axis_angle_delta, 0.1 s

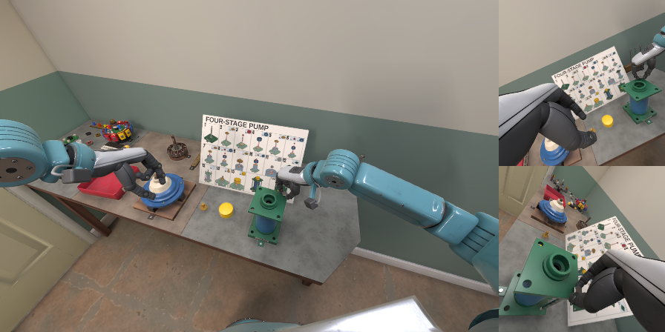R 443 -199 190, 4 1 -100, 86 51 4, 4, tips 16 34 124, 16 60 125, 7 45 63. L 418 141 341, -14 -31 -94, -91 42 0, 15, tips 15 -26 125, 15 -68 126, 7 -44 74. Base. Camera 113 -16 685, 68 -14 -72, -20 -98 0

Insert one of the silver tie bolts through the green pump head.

right position: 0.2 0.2 -0.1; rotation: -0.04 0.21 -0.98 9.7; gripper: 0.0; thumb: 0.1 1.1 -0.3; index: 0.2 -1.1 -0.3; middle: 0.0 0.0 0.0
left gripper: 1.5; thumb: 0.0 0.0 0.0; index: 0.0 0.0 0.0; middle: 0.0 0.0 0.0
